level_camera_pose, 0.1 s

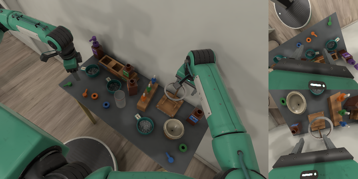R 231 603 361, 6 99 8, -76 -1 65, 69. L -280 613 458, -1 100 0, -24 0 97, 70. Base. Camera 1617, 0 86 51, 100 0 0
R558651340506599508424499565069 L430653364499600500476500597070 B500500500

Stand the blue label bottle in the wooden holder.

R569651332504600505424500565069
